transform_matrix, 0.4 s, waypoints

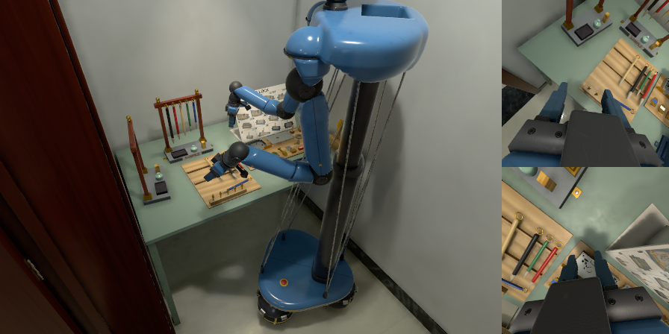R 539 -350 968, 14 5 -99, 9 -99 -4, 31. L 420 220 1064, 62 -23 -75, -23 -97 11, 62. Base. Camera -21 1112 1851, 23 -76 -61, -96 -29 -1
right matrix: 0.986 0.094 0.136 0.539 0.088 -0.995 0.048 -0.350 0.139 -0.036 -0.990 0.968; gripper: 0.031
left matrix: 0.748 -0.227 0.624 0.420 -0.101 -0.968 -0.231 0.220 0.656 0.110 -0.746 1.064; gripper: 0.062
base: 0.000 0.000 0.000

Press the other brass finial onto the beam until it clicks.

right matrix: 0.987 0.096 0.131 0.539 0.091 -0.995 0.044 -0.349 0.135 -0.031 -0.990 0.969
left matrix: 0.752 -0.227 0.619 0.420 -0.104 -0.968 -0.228 0.221 0.651 0.107 -0.751 1.064; gripper: 0.061
base: -0.030 -0.031 0.002
